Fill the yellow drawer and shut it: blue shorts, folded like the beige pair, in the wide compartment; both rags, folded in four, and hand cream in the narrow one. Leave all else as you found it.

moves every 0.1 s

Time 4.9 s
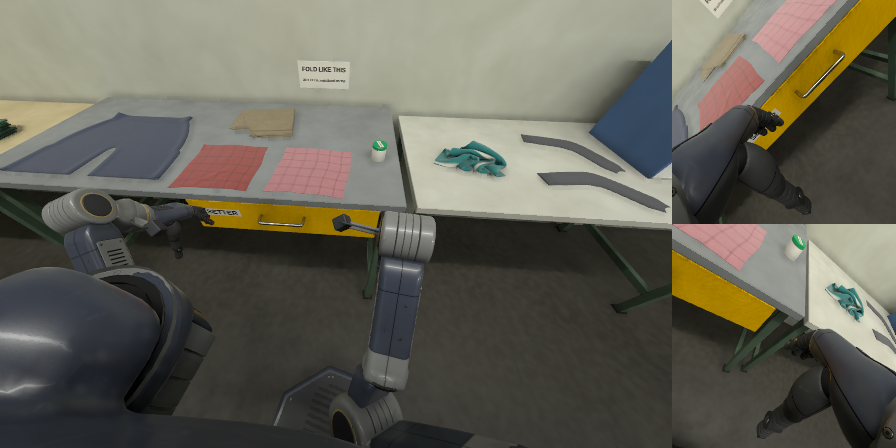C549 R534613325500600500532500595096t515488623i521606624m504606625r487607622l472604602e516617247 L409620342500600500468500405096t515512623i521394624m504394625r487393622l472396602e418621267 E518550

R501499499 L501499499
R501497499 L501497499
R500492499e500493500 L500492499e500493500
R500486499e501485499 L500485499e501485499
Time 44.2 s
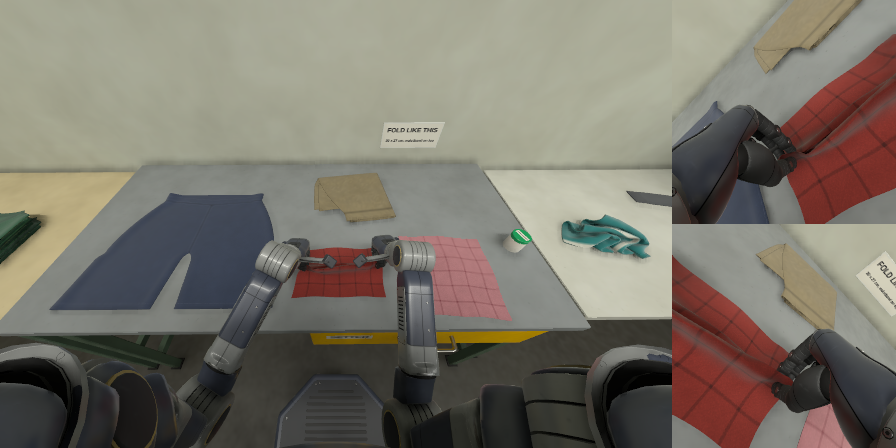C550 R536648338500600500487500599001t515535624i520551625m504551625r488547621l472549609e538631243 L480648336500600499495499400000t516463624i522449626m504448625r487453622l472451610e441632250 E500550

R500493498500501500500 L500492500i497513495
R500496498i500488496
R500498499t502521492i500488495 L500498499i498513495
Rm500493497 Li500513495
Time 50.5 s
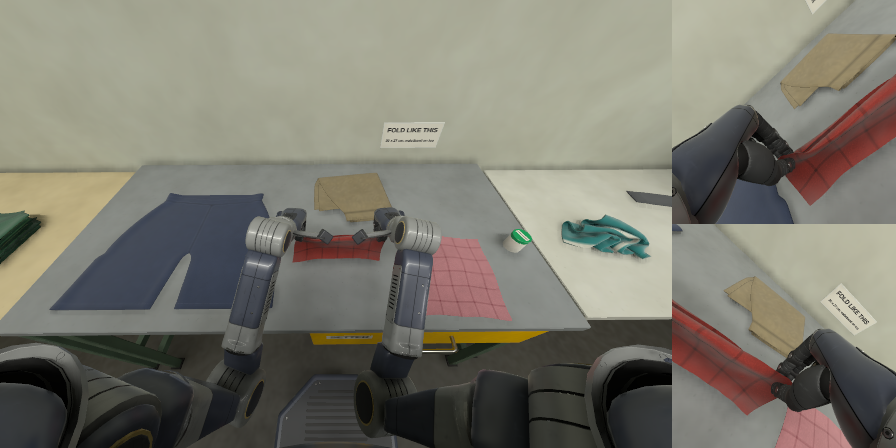C550 R536630350500598519491481598001t516535624i521551626m504550626r488547621l472549609e526626253 L479630350500598519492519402000t514463624i517449626m504449626r487453622l472451610e456632258 E500550

R501503500513500500500 L501503500513500500500
R501503498513500500500t502522492m500492496e533513472 L500503498513500500500
R500504496512500500500 L500504497512500500500
R500506495511500500500 L500506495511500500500
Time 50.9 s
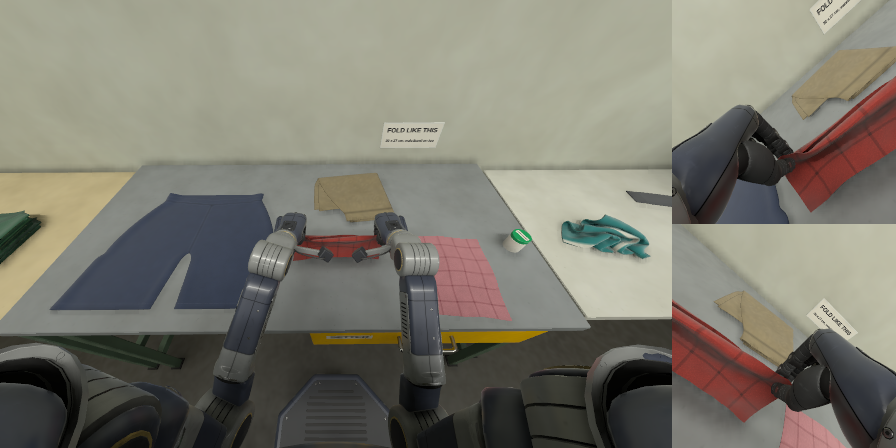C550 R536632350500593537491464593001t515535625i520551626m504551626r488547621l472549609e541632241 L479632350500593537492537407000t514463624i517449626m504449626r487453622l472451610e452633246 E500550

R501508491509501500500 L500508491509500500500
R501509488508500501500e587497489 L500510487508500500500
R501510485508500501500 L501512484507500500500
R502514480507500500500 L501514480507500500500
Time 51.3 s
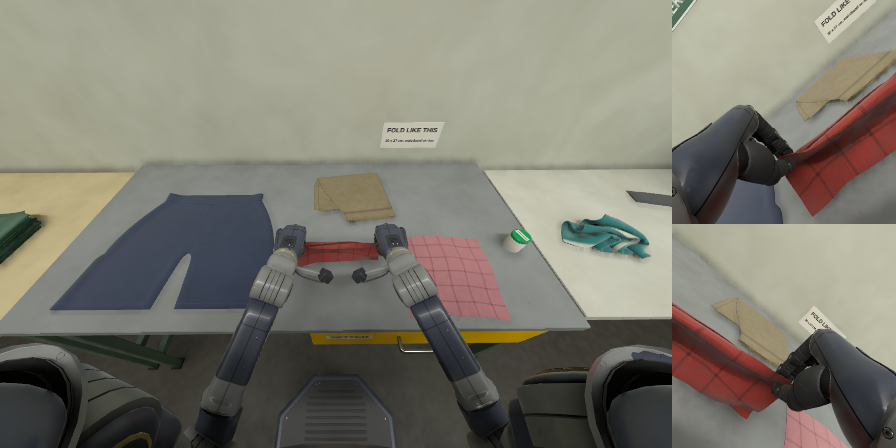C550 R536636345500588548491452587001t515535625i520551626m503551626r488547621l472549609e574631235 L479636345500588547492547412000t514463624i517449626m504449626r487453622l472451610e447633233 E500550

R500515477506500500500 L500514478507500500500
R499515477505500501500 L499514477506500500500
R499513478504500501500 L499513478505500500500
R500513478504500500500 L499512479504500500500
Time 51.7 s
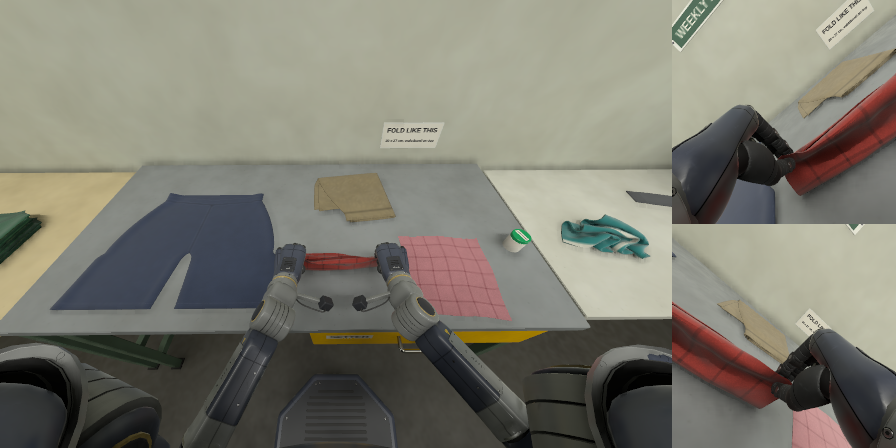C549 R536642336500584555491446583001t515535624i520551626m503551627r488547621l472549609e590624228 L479642336500584555491555417000t514463624i517449626m504449626r487453622l472451610e442629218 E500550

R500512479504500500500e516488486 L500512479504500500500
R500513479503500500500e514488488 L500513479504500500500
R500513479503500500500e511489488 L500514479503500500500
R500514480503500500500 L500514480503500500500
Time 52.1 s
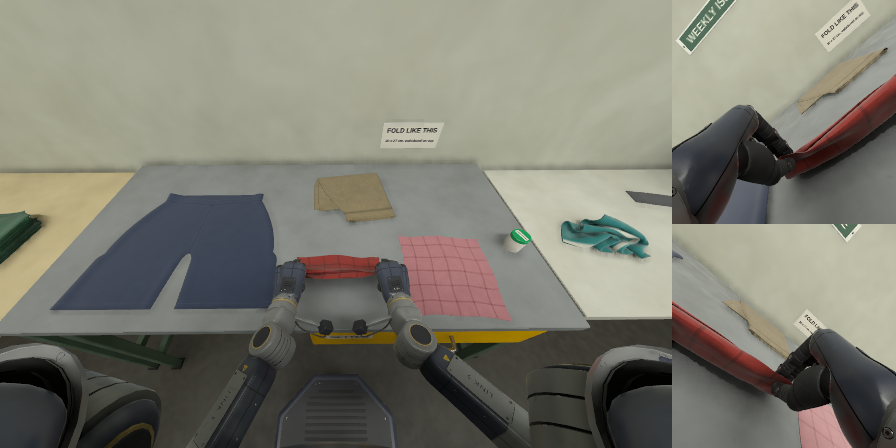C549 R536647328500581559491442581001t515535624i520551626m503551627r488547621l472549609e595619222 L479647328500581559491558419000t514463624i517449626m504449626r487453622l472451610e442623207 E500550

R500515481503500500500 L500514481503500500500
R500514481 L500514480502500500500e502488481
R500512480502500500500 L500513480502500500500e491490487
R500510481 L499511482
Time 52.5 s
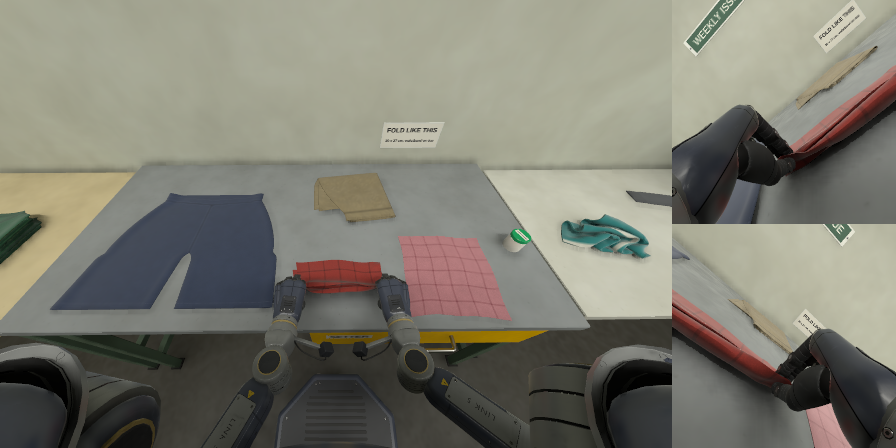C549 R536653320500579562491439578001t515535624i520551626m503551627r488547621l472549609e599615218 L479653320500579561491561421000t514463624i517449626m504449626r487453622l472451610e442618199 E500550

R500508484 L499507484
R500506487 L499505487
R500504491 L500504491
R500502496 L500502496
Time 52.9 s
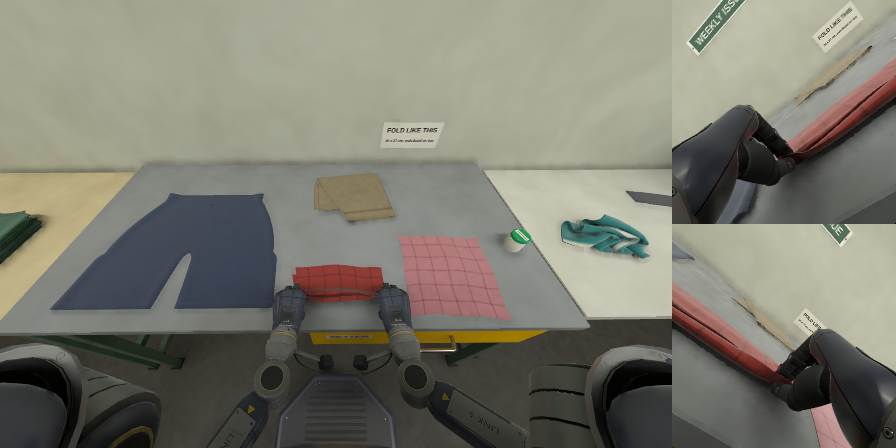C549 R536655314500578562491438578001t515535624i520551626m503551627r488547621l472549609e601613217 L479655314500579562491562422000t514463624i517449626m504449626r487453622l472451610e437615196 E500550

hold
hold
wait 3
R499500500 L499500501
hold
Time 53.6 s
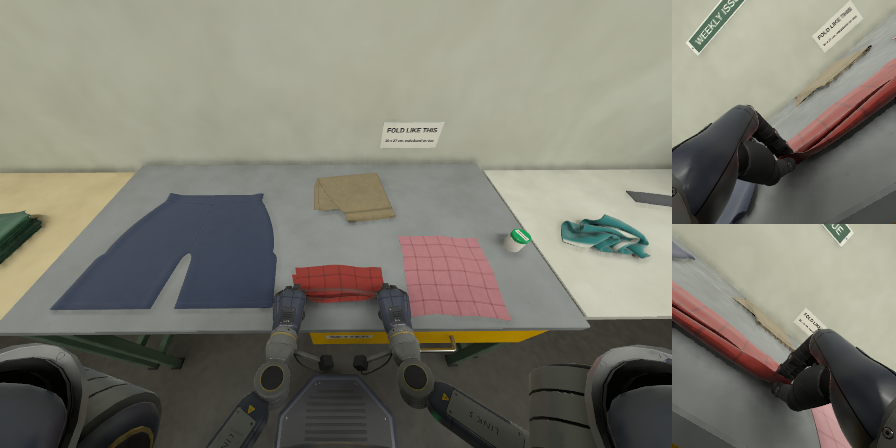C549 R536656314500579562491438578001t515535624i520551626m503551627r488547621l472549609e601613217 L479656314500579562491562422000t514463624i517449626m504449626r487453622l472451610e437615196 E500550

hold
R500500500
L500500499
hold
Rt502522492
R500499499t502518494i500491496m501495496r500502500l500502500 L500499499t503483494i503512496m500505497r500498500l500498500
R500498499t501510498i501498499m501500498r500506500l499505500 L500498499t502491497i503505498m500500498r500495500l499495500
R500497499t500497500i501507499m500511500r500513500l499514501 L500497499t501504500i502490500m500490499r500488500l500488500
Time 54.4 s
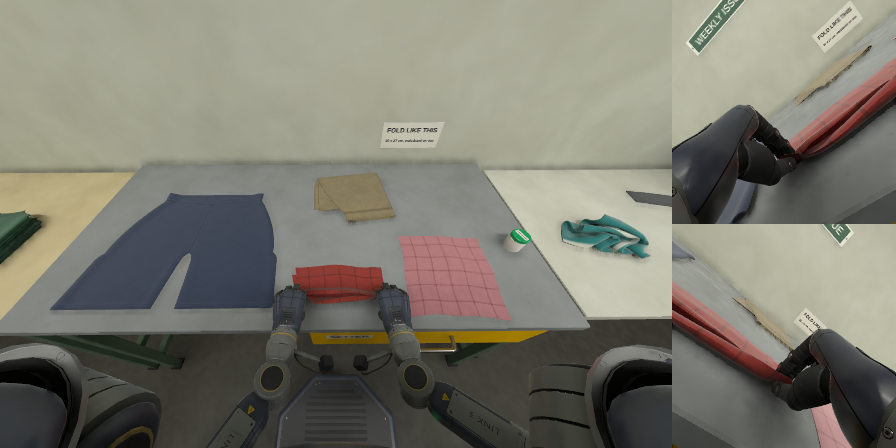C549 R536655314500579562491438578001t515537624i521553626m504553626r488549621l472551609e601613217 L479655314500579562491562422000t515463625i521449626m504449626r487451622l472449610e437615196 E500550

R500497499500501501500t499500500i500504500m500504499r500508500l500506500 L500497498t500499500i500495500m500496499r500493500l500493500
R500497499t499490500i500514499m500511498r500511500l501511500 L500497498t500508500i501487499m500488499r500489500l501489500
R500497499500500500500t500497500i500504500m500502499r500503500l501503499 L499497498t500503500i501496500m500497500r500496500l501496500
R500497499t500491500i500509499m500509500r500510500l501511500 L499497498t500510500i500490500m500490500r500491500l500491500
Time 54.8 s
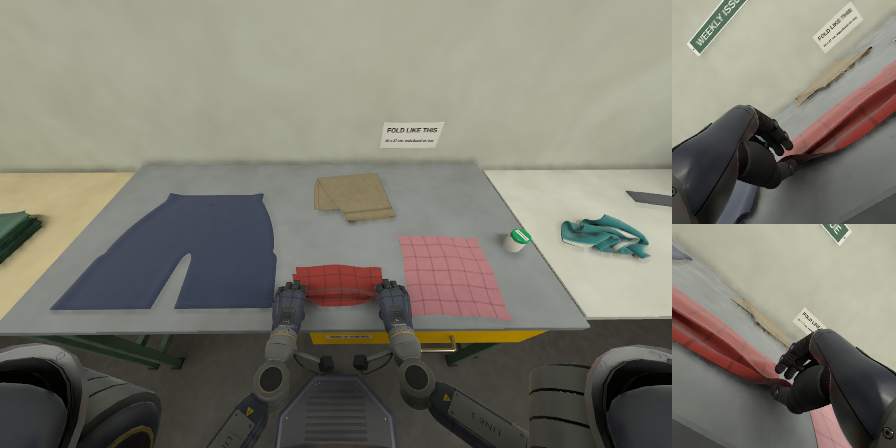C549 R536654314500579562492438578017t515531624i521563625m504563625r487562621l472563609e601613217 L479654314500579562491562422015t515467624i521438625m504438625r487439622l472437610e437615195 E500550

R500497499t500497500i500502500m500502501r500504500l501505500 L500498499t500503500i500498500m500498500r500496500l500496500
R500497498t500491500i500509500m500509500r500509500l500510500 L500498499t500510500i500491500m500491500r500490500l501491500
R500497498r500506500 L500497499t500507500l500492499
L500498498
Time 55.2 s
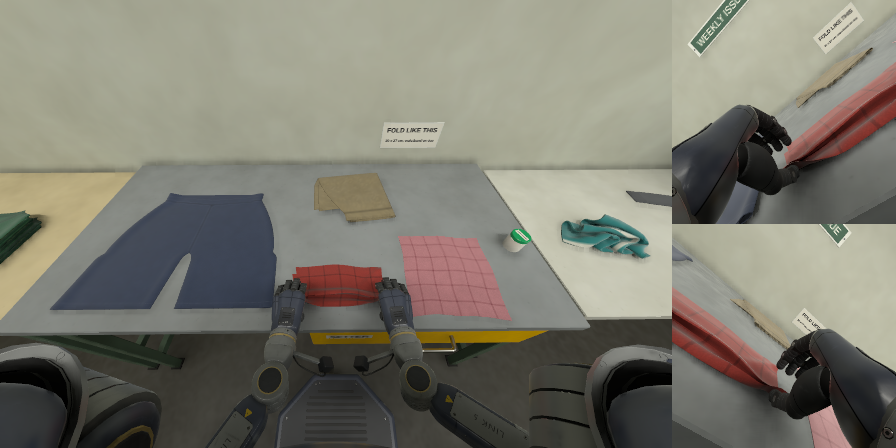C549 R536653313500579562491438578032t515524624i521570625m504570625r487570621l472573609e602612216 L479653313500579562491562422031t515476624i521430626m504430625r487430622l473428610e437614195 E500550

hold
hold
hold
R500497495499500500500t500499500r500501500 L499497496499500501500t500501500m500499500r500499500
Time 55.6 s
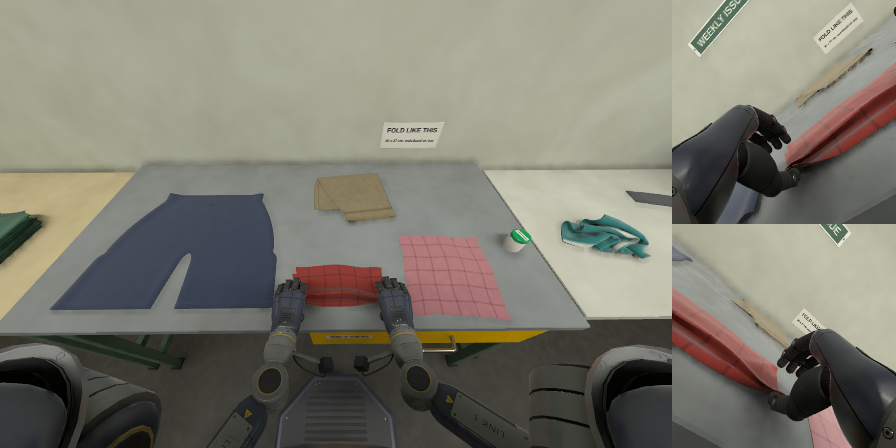C549 R536653313500579562491439578035t515522624i521572625m504572625r487572621l472574609e602612216 L479653313500579562491561422035t515478624i521428626m504428625r487428622l472425609e437614195 E500550

R501494490498499499500t500498500i500502500m500502500r500502500l500502500 L498494491498501501500t500502500i500498500m500498500r500498500l500498500
R503490486498498499500 L497490487498502501500
R504487485497498498500t500497500i500503500m500503500r500503500l501503500 L494487486497502501500t500503500i500497500m500497500r500497500l500497500
R506485489496497498500e513484497 L492485489495502502500
